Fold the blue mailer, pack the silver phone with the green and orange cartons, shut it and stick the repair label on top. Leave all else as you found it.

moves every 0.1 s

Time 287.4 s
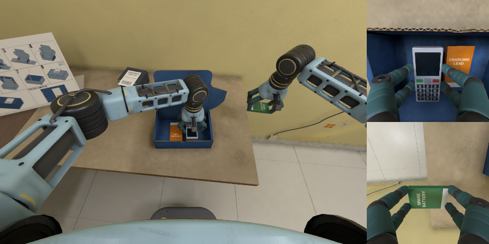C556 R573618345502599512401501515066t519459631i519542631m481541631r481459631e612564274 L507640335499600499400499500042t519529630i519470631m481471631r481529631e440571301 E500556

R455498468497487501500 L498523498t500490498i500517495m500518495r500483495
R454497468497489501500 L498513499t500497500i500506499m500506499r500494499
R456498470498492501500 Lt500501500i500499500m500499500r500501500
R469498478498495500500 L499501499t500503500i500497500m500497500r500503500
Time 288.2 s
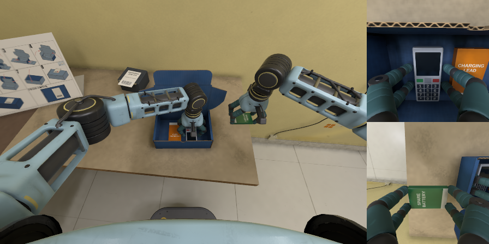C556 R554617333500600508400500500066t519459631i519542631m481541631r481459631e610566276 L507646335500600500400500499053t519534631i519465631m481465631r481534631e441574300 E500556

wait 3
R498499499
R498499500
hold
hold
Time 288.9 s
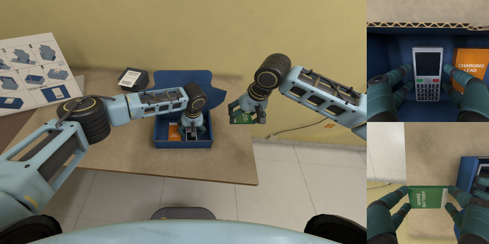C556 R554617333500600508400500500066t519459631i519542631m481541631r481459631e610566276 L507646335500600500400500499054t519535631i519465631m481465631r481535631e441574300 E500556

hold
L499486499
L499471499
L499450499e493477508
R495500499 L497438499t500494500i500506500m500506500r500494500e490471508
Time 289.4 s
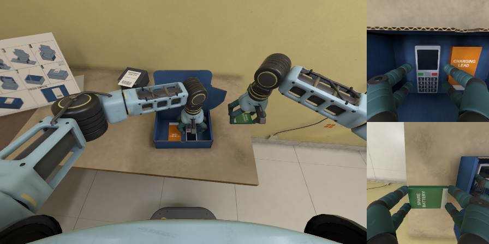C556 R554617333500600508400500500066t519459631i519542631m481541631r481459631e610566276 L507639335500600500400500499054t519535631i519465631m481465631r481535631e439571301 E500556

R473501498 L487431498t500488500i500512500m500512500r500488500
R447502498 L473434497t500497500i500502500m500502500r500498500
R426502499e457510539 L452449496t500495500i500508499m500508499r500492499
R417502499 L435465495t500496500i500505500m500505500r500496500
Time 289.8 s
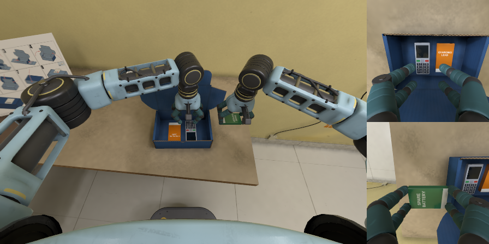C556 R541618333500600508400500500066t519459631i519542631m481541631r481459631e602569284 L500618335500600501400500499040t519528631i519471631m481471631r481528631e429562303 E500556

R416502499 L424477494t500496500i500505500m500505500
R417504497 L420482493i500503500m500503500r500497500
R420509497501500501500 L420484493t500492498i500512497m500513497r500487497e436489472
R425518497 L420485493t500497499i500505499m500505499r500496499
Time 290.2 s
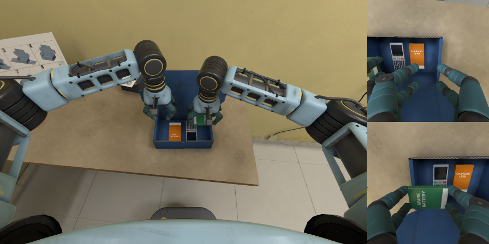C556 R514619333501600508400501500066t519459631i519542631m481541631r481459631e582572295 L475611333501600501400501499028t519522630i519478630m481478630r481522630e408559296 E500556

R443535498 L420485493t500492498i500512497m500512497r500489497
R464550498 L424485493t500504502i500495502m500494502r500506502
R484551499 L446489495t500504502i500494502r500506502
R495542499 L471494496m500492502
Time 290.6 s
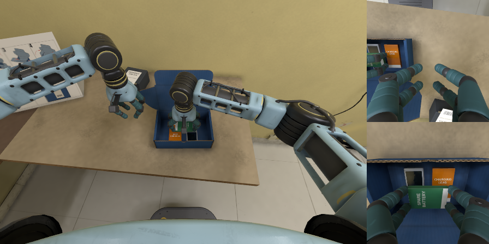C556 R499633332501600508400501500066t519459631i519542631m481541631r481459631e569577297 L451606331501600501400501499024t519521631i519481630m481481630r481520630e391556283 E500556

R501530499
R502522499t500511499i500481498m500481498r500519498 Lt500501500
R502514499t500504500i500494500m500493500r500506500
Rt500499500i500501500m500501500r500499500
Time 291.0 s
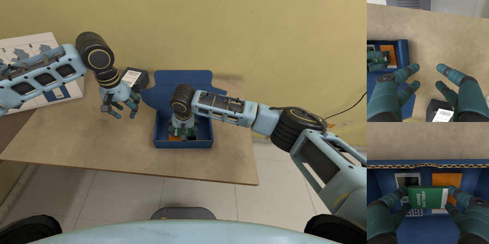C556 R498642332500600508400500500067t519459631i519542631m481541631r481459631e568581296 L448606331500600500400500499029t519523631i519478631m481477631r481523631e389556282 E500556

Rt500497500i500503500m500503500r500497500
Rt500495500i500505500m500505500r500495500
Rt500493500i500506500m500506500r500494500
Ri500504500m500504500
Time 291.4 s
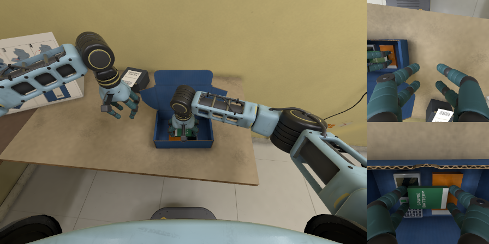C556 R499642333500600509400500500077t519454631i519547631m481546631r481454631e568581296 L448606331500600500400500499029t519523631i519477631m481477631r481523631e390556282 E500556

Rt500495500r500498500
L501499499
hold
Rt500501500
Rt500502500
hold
Rt500502500
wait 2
Rt500501500
hold
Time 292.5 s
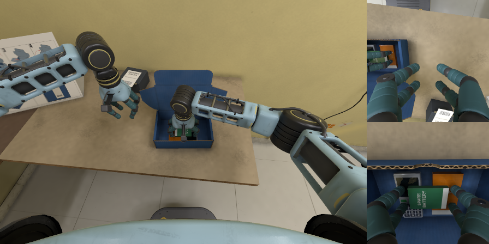C556 R499642333500600509400500500080t519452631i519548631m481548631r481452631e568581296 L448606331500600500400500499029t519523631i519477631m481477631r481523631e390556282 E500556

R502500499t500501500 L502499499
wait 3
Rt500499500
hold
hold
R501473499e503487506
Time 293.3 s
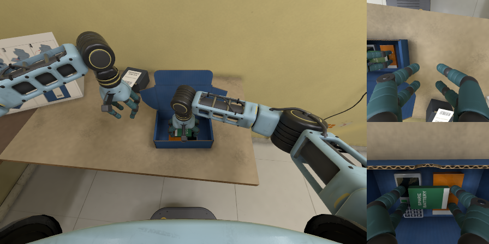C556 R499642333500600508400500500080t519452631i519548631m481548631r481452631e568581296 L449605331500600500400500499029t519523631i519477631m481477631r481523631e390556283 E500556

R502446499t500506500i500495500m500495500r500506500
R510426499t500512500i500489500m500489500r500512500
R519425497498502501500t500512500i500489500m500489500
R527441496491508508500t500512500i500489500m500489500r500511500
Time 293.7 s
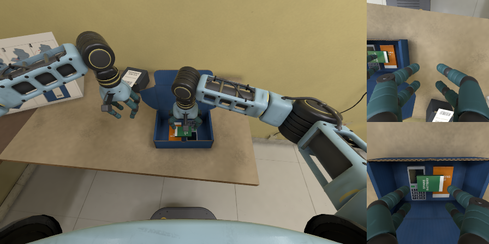C556 R501623332499600509400499500063t519462631i519541631m481540631r481461631e572573298 L449605331500600500400500499029t519523631i519477631m481477631r481523631e390556282 E500556

R532459496483515515500t500512500i500489500m500489500r500512500
R536475496477520521500t500512500i500488500m500488500r500512500
R538482496475522523500t500510500i500488500m500488500r500512500
R538485496474523524500t500505500i500493500m500494500r500506500
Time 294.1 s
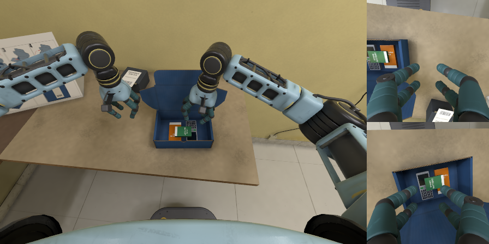C556 R511611331479597490404482521036t519476631i519528632m481527632r481473631e585574294 L449605331500600500400500499029t519523631i519477631m481477631r481523631e390556282 E500556

R538485495474524524500t500503500i500494500m500494500r500506500
R537486495474524525500t500503500i500495499m500495499r500504499
R538486495474524525500t500508498i500488497m500488497r500512497
R538486496474524525500t500501500i500498500m500498500r500501500e531507470
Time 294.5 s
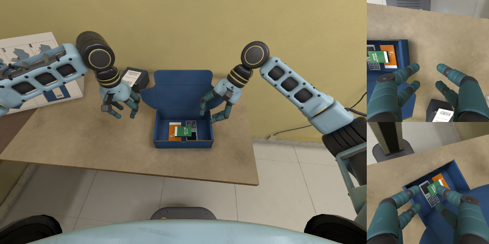C556 R522606329449582473421468552024t519481631i519520631m481520631r481480631e597578285 L449605331500600500400500499029t519523631i519477631m481477631r481523631e390556282 E500556

R537485498473523524500t500498500
R535483502474523525500t500496501m500504501
R532482506474523525500
R527480513474524525500i500501500
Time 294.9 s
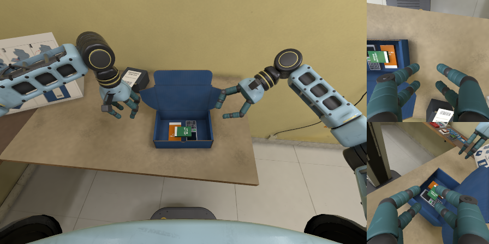C556 R533601329422555470448469580025t519479631i519521631m481521631r481480631e605580275 L449605331500600500400500499029t519523631i519477631m481477631r481523631e389556283 E500556

R522479518474524525500
R516479522474524525500
R513479525474524525500
R508480527474523524500
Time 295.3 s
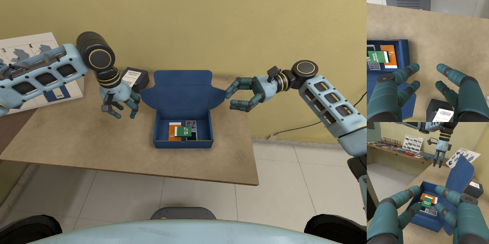C556 R539593336404523483479485597026t519479631i519521631m481521631r481479631e606583271 L449605331500600500400500499029t519523631i519477631m481477631r481523631e389556283 E500556

R503481531476522523500
R487487542483516516500
R473492550e466503535
R473496541e468498536
